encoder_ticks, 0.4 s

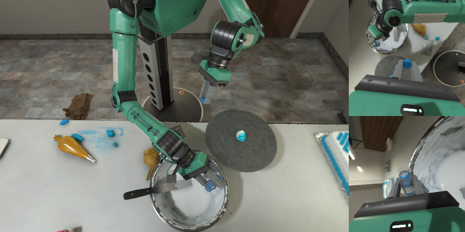R joints 17 28 4 92 42 -52 -131, 725 -435 181, 85 16 -50, -36 -51 -78, 33. L joints 65 -15 -58 81 54 -95 146, 522 -277 337, 10 -40 -91, -90 34 -25, 23. Torso joints 746. Camera 759 -627 843, -42 36 -83, 68 73 -3
2240,2368,2094,3096,2522,1460,553,33,2788,1874,1385,2966,2659,965,3703,23,746

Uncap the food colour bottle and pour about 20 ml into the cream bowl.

2240,2369,2093,3097,2524,1459,553,27,2788,1874,1385,2966,2659,965,3703,16,746
